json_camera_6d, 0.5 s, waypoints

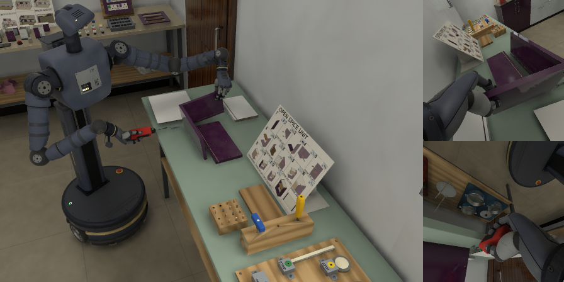R -365 -29 1955, 92 -18 34, -18 59 79, 27, tips 16 26 124, 23 62 124, 1 74 126, -12 71 121, -28 65 109. L 29 -231 2018, -26 81 52, -38 -58 72, 9, tips 15 -33 124, 24 -57 126, 7 -58 125, -10 -43 56, -22 -42 51. Base. Camera 2086, 1 -78 -63
{"right": {"position": [-0.365, -0.029, 1.955], "rotation": [0.341, 0.789, -0.512, -0.176, 0.588, 0.789], "gripper": 0.027, "thumb": [0.016, 0.026, 0.124], "index": [0.023, 0.062, 0.124], "middle": [0.001, 0.074, 0.126], "ring": [-0.012, 0.071, 0.121], "little": [-0.028, 0.065, 0.109]}, "left": {"position": [0.029, -0.231, 2.018], "rotation": [-0.888, 0.005, -0.459, -0.376, -0.581, 0.722], "gripper": 0.009, "thumb": [0.015, -0.033, 0.124], "index": [0.024, -0.057, 0.126], "middle": [0.007, -0.058, 0.125], "ring": [-0.010, -0.043, 0.056], "little": [-0.022, -0.042, 0.051]}, "base": [0.000, 0.000, 0.000]}

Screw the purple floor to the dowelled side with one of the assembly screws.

{"right": {"position": [-0.364, -0.032, 1.953], "rotation": [0.354, 0.789, -0.502, -0.133, 0.574, 0.808], "gripper": 0.012, "thumb": [0.020, 0.070, 0.102], "index": [0.020, 0.045, 0.117], "middle": [0.005, 0.049, 0.115], "ring": [-0.011, 0.062, 0.118], "little": [-0.028, 0.065, 0.109]}, "left": {"position": [0.028, -0.231, 2.018], "rotation": [-0.889, 0.005, -0.458, -0.375, -0.582, 0.722], "gripper": 0.000, "thumb": [0.023, -0.080, 0.094], "index": [0.018, -0.027, 0.109], "middle": [0.004, -0.037, 0.113], "ring": [-0.010, -0.042, 0.056], "little": [-0.021, -0.041, 0.052]}, "base": [0.000, 0.000, 0.001]}
